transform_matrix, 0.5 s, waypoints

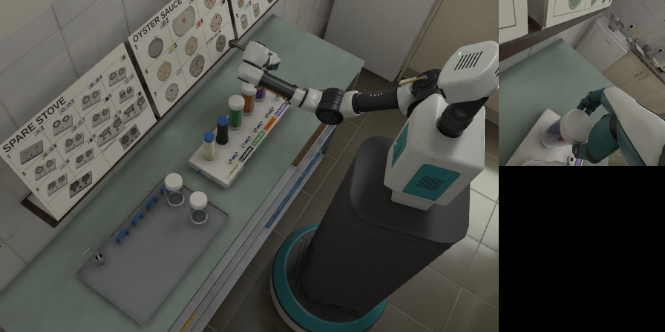R 533 -395 186, -1 0 -100, -26 -96 0, 50, tips 6 15 124, 25 80 125, 6 79 125, -10 43 56, -22 42 51. Base. Camera 353 784 1485, 8 -51 -86, -96 -27 8
matrix: 0.964 -0.264 -0.009 0.533 -0.264 -0.964 0.000 -0.395 -0.009 0.002 -1.000 0.186; gripper: 0.050; thumb: 0.006 0.015 0.124; index: 0.025 0.080 0.125; middle: 0.006 0.079 0.125; ring: -0.010 0.043 0.056; little: -0.022 0.042 0.051
base: 0.000 0.000 0.000

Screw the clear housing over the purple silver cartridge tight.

matrix: 0.962 -0.272 -0.008 0.535 -0.272 -0.962 0.003 -0.394 -0.009 -0.001 -1.000 0.186; gripper: 0.069; thumb: 0.013 0.006 0.125; index: 0.024 0.087 0.126; middle: 0.006 0.089 0.125; ring: -0.010 0.040 0.062; little: -0.022 0.040 0.055
